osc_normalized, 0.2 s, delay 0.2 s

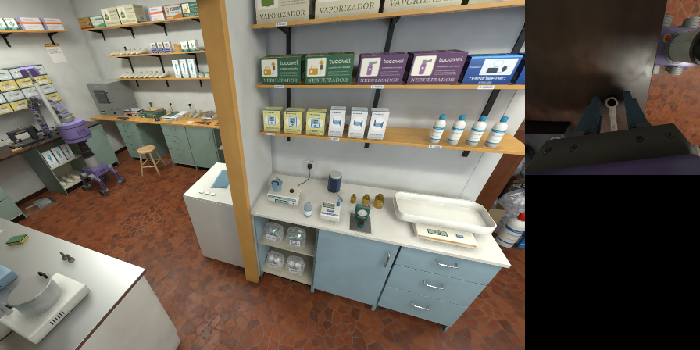R 424 124 132, 0 0 -100, -97 -23 0, 40. Base. Camera -3703 1788 1231, 34 -77 -54, -93 -36 -7

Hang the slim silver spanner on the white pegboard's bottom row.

[-0.004, 0.057, 0.071, -0.001, 0.007, -0.029, 0.15, 0.000, 0.000, 0.000]
